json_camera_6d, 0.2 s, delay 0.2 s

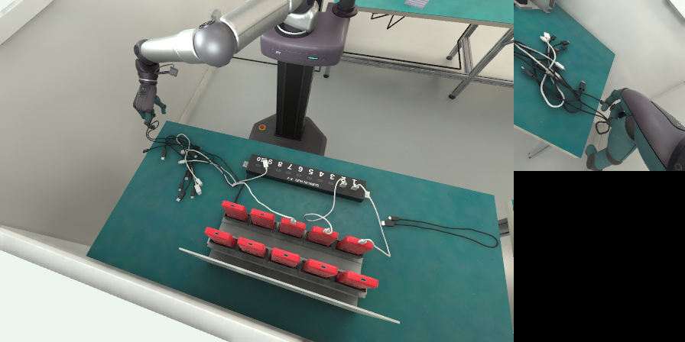R -379 -196 907, 5 53 85, -31 82 -49, 44, tips 15 5 115, 15 84 116, 6 43 74, -10 40 66, -22 39 60. Base. Camera 754, -6 -45 -89
{"arm": {"position": [-0.379, -0.196, 0.907], "rotation": [0.951, 0.237, -0.199, -0.306, 0.815, -0.492], "gripper": 0.044, "thumb": [0.015, 0.005, 0.115], "index": [0.015, 0.084, 0.116], "middle": [0.006, 0.043, 0.074], "ring": [-0.010, 0.040, 0.066], "little": [-0.022, 0.039, 0.060]}, "base": [0.000, 0.000, 0.000]}

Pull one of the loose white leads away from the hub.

{"arm": {"position": [-0.379, -0.197, 0.904], "rotation": [0.951, 0.235, -0.200, -0.305, 0.815, -0.493], "gripper": 0.040, "thumb": [0.015, 0.008, 0.115], "index": [0.015, 0.085, 0.116], "middle": [0.006, 0.043, 0.074], "ring": [-0.010, 0.040, 0.066], "little": [-0.021, 0.039, 0.060]}, "base": [0.000, 0.000, 0.000]}
